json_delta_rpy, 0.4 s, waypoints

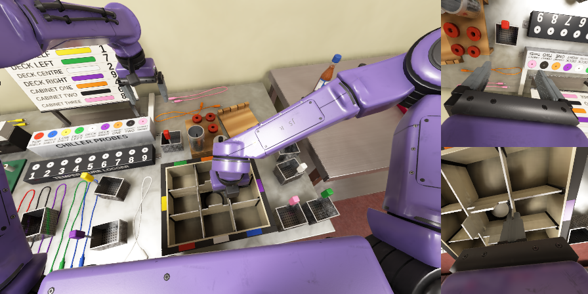R 299 -48 88, 0 0 -100, 9 -100 0, 2. L 591 180 217, 0 0 -100, 0 100 0, 94. Base. Head -6 57. Camera 120 -7 621, 54 -5 -84, -10 -100 0

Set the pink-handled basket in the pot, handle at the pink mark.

{"right": {"position": {"x": 0.2, "y": 0.0, "z": -1.0}, "grip": 0.28}, "left": {"position": {"x": -0.2, "y": -0.1, "z": 0.2}}, "base": {"forward": 0.1, "left": 0.0, "turn_left": 0.0}, "head": {"pan": 0.0, "tilt": -0.1}}
